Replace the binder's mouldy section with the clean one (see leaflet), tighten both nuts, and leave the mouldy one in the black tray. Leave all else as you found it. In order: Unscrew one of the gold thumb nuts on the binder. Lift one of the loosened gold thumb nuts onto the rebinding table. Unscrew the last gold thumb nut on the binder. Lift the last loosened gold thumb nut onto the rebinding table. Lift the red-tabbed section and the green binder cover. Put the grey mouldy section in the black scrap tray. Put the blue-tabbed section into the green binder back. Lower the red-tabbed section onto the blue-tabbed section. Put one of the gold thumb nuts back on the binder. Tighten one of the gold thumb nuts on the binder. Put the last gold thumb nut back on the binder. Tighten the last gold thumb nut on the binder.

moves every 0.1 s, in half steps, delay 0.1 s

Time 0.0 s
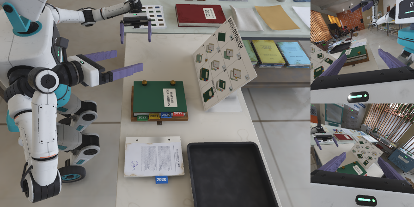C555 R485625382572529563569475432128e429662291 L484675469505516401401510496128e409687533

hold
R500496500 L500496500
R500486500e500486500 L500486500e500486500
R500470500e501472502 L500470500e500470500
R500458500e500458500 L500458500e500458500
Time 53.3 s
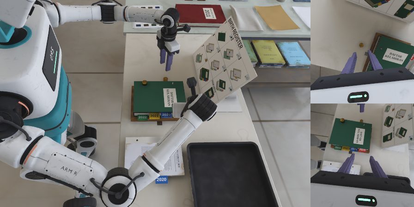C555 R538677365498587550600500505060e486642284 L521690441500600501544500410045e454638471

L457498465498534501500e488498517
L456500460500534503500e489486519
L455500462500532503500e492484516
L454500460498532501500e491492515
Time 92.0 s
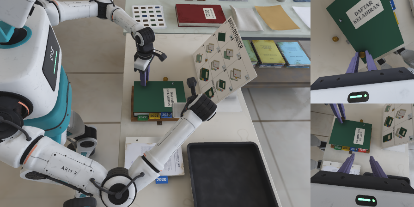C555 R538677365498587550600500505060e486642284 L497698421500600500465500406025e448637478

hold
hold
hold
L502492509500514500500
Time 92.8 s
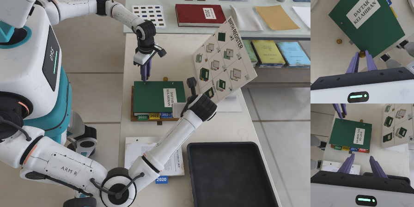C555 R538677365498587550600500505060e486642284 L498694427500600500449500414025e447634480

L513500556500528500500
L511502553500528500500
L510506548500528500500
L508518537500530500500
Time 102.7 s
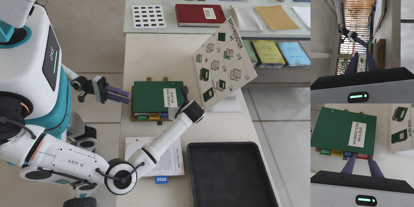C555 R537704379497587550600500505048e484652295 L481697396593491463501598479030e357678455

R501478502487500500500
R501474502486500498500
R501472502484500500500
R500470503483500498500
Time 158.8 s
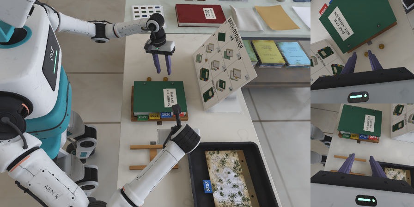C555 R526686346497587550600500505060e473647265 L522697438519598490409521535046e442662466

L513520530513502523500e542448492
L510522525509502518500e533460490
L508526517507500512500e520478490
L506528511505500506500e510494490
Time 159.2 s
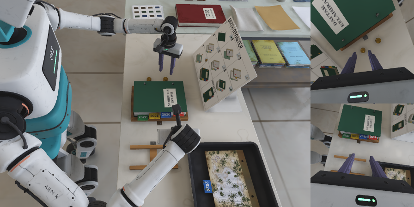C555 R526686346497587550600500505060e473647265 L524702444502600499407502538046e452651464

L502534503
L500536500
L500524500
hold
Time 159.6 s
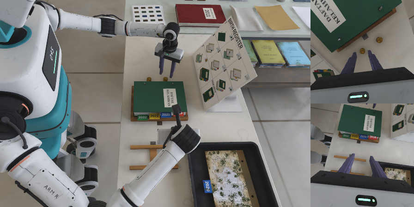C555 R526686346497587550600500505060e473647265 L525709445500600500408500538046e453651463

L500500500
hold
hold
hold
L500518500
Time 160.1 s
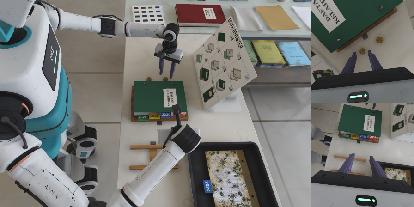C555 R526686346497587550600500505060e473647265 L525709445500600500407500538046e452652463

L501536502
L500538500
L500530500
L500522500
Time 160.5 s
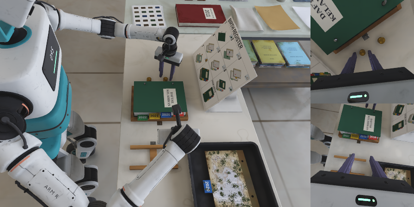C555 R526686346497587550600500505060e473647265 L525715445500600500407500538046e452653462

L500518500
hold
hold
L500500500500500500474
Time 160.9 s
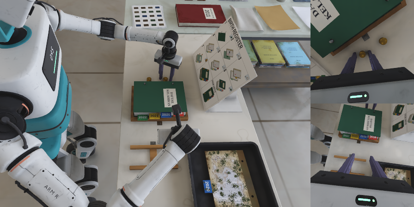C555 R526686346497587550600500505060e473647265 L525719445500600500407500538046e451654461

hold
hold
hold
hold
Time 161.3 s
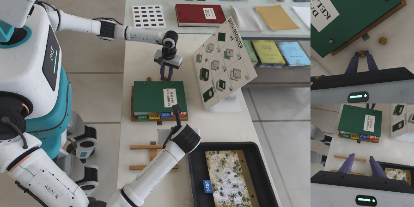C555 R526686346497587550600500505060e473647265 L525719445500600500407500538025e451654461

hold
hold
L500500500500500500493
hold
L500500500500500500504
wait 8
L500484500500486500500
L500470500500472500500
L500462500500466500500
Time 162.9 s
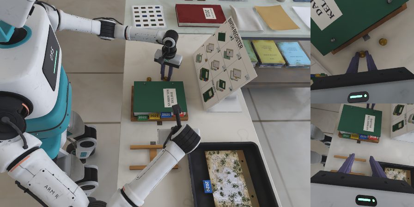C555 R526686346497587550600500505060e473647265 L525716445500600500404500528025e452654462

L500464500500466500500
L500464500500466500500e505498496
L500464500500466500500
L500466500500466500500
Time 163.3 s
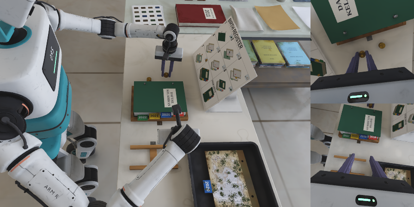C555 R526686346497587550600500505060e473647265 L525708445500600500400500502025e452653462

L502464499500466500500e506478508
L499466498500466500500e506478511
L500466500500468500500e506478511
L500470497498468501500e506480508
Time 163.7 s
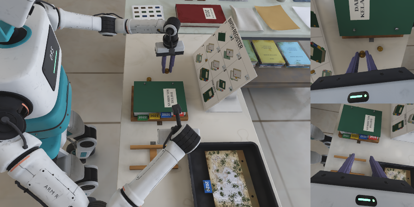C555 R526686346497587550600500505060e473647265 L525701445500600500402500480025e453650463

L502472496498468501500e506478508
L504478492500468500500e507478505
L506480488500466500500
L506484482500466500500
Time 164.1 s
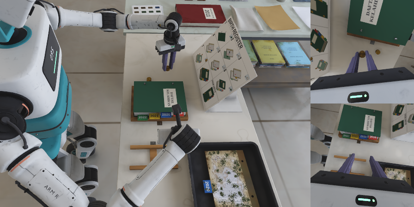C555 R526686346497587550600500505060e473647265 L525695443499600500412500453025e455644464

L508490478499466498500
L509494475500466500500
L509498473500466500500e511488489
L511498471502466499500
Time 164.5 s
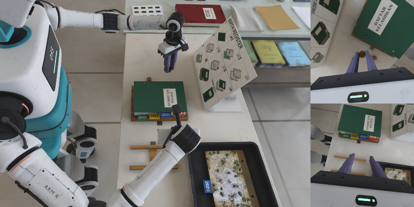C555 R526686346497587550600500505060e473647265 L527694438499600500427500432025e458643460

L509498473502466499500
L511500471499466498500
L511500471499466498500
L511500471500466500500
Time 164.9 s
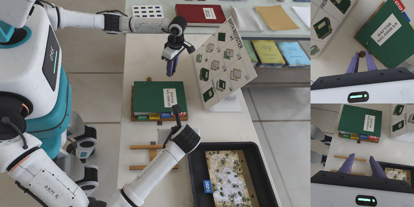C555 R526686346497587550600500505060e473647265 L529694431500600500447500415025e460643456

L509498473500466500500
L509498473500468500500
L510500474499470498500
L508502478499470498500
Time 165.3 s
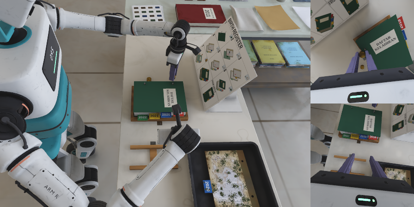C555 R526686346497587550600500505060e473647265 L532694425500600500469500405025e463642451

L506502485500470500500
L503504490500468500500
L502506493500464500500
L502508496500462500500
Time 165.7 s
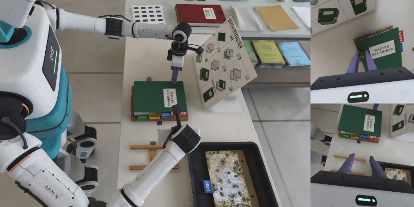C555 R526686346497587550600500505060e473647265 L532695423500600500490500400025e463642448

L502508499502464499500
L498510501502466499500e498502504
L498508501500468500500
L500504500498480501500
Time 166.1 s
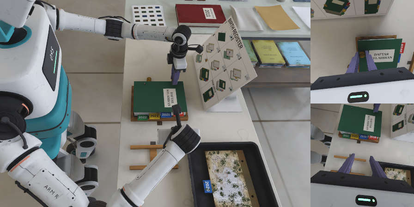C555 R526686346497587550600500505060e473647265 L532696423500600501518501402025e463643448

hold
hold
hold
hold
L498504501
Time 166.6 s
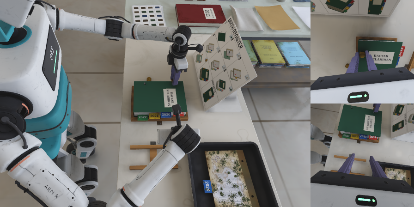C555 R526686346497587550600500505060e473647265 L532697423499600500523500403025e463643447

L498506501
L498508501
L500510500
L500510500
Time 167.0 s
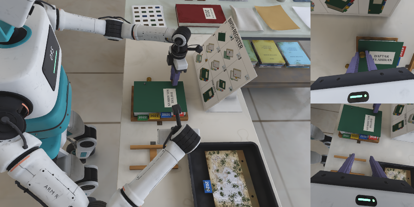C555 R526686346497587550600500505060e473647265 L532698423500600500523500403025e463644448

L500512500
L500500500
L500500500
hold
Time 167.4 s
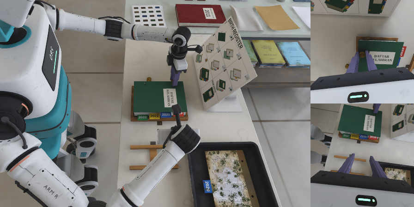C555 R526686346497587550600500505060e473647265 L532698423500600500523500403025e463644448

hold
hold
hold
hold
L500502500
L500504500
L500506500
L500508500
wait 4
L501506502
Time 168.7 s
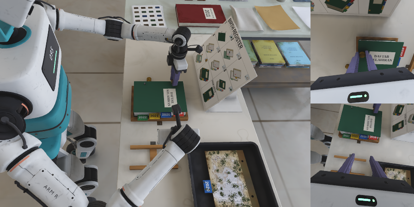C555 R526686346497587550600500505060e473647265 L532698423500600500523500403025e463644448

L502506499
hold
L499508498
hold
hold
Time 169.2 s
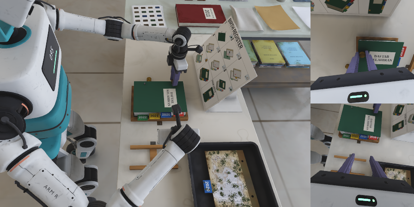C555 R526686346497587550600500505060e473647265 L532698423500600500523500403025e463644448

L497506500
L496506501
L497508502
L500508503
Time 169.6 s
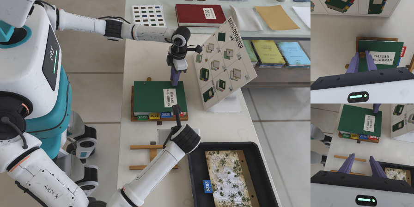C555 R526686346497587550600500505060e473647265 L532698423500600500523500403025e463644448

hold
L499508506
L501508504
L502508503
L505506503
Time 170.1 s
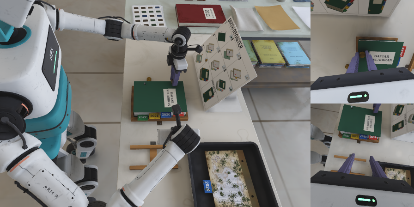C555 R526686346497587550600500505060e473647265 L532698423500600499523499403025e463644448

L504506502
L500508500
L500508497
L499508496
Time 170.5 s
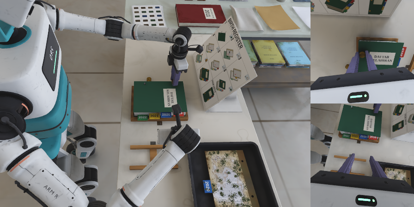C555 R526686346497587550600500505060e473647265 L533698423500600500523500403025e463643447

L495508494
L494508492
hold
L493508498
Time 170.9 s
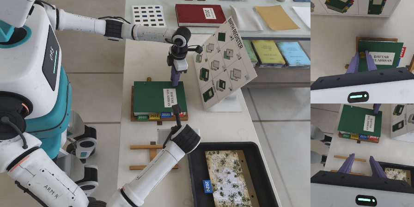C555 R526686346497587550600500505060e473647265 L533698422500600500523500403025e463644447

L492508499
L490508500
L491508502
L492508503
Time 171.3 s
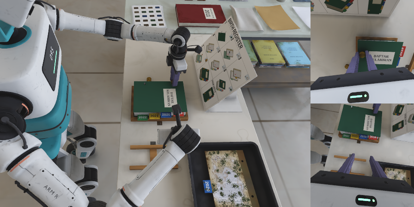C555 R526686346497587550600500505060e473647265 L532698422501600500523500403025e462645448

L493508508
L496508508
L497508510501498502500
L500508510
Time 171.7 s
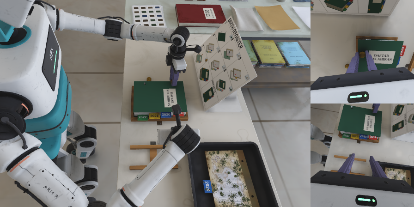C555 R526686346497587550600500505060e473647265 L531698423500600499523499403025e462645449

L503508510
L498508504
hold
hold
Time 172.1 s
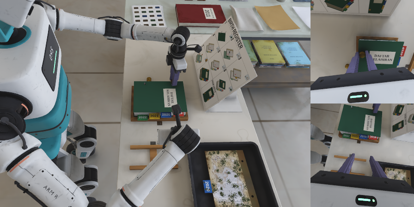C555 R526686346497587550600500505060e473647265 L532698423500600499524499403025e462644449

hold
L497502502
L498504501500500500500
L498506501
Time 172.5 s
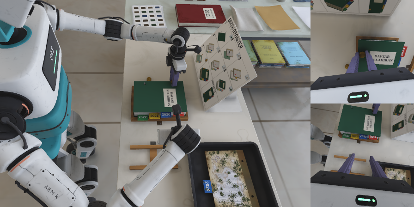C555 R526686346497587550600500505060e473647265 L532699423500600500524499403025e462645449

L498508501
L498510501500500500500
hold
hold
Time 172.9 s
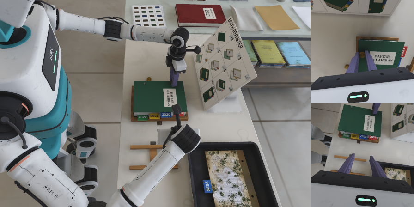C555 R526686346497587550600500505060e473647265 L532700423501600499524499403025e462645449

L500510500
hold
L500508500
hold
L500500500
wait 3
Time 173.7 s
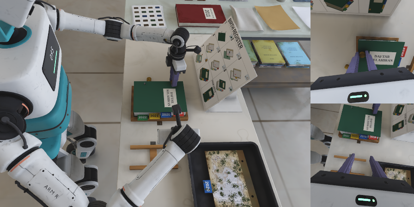C555 R526686346497587550600500505060e473647265 L532700423501600499524499403025e462645449

hold
L500502500500544500500
L501502502500586500500
L501502502500602500500
L501502502502602499500
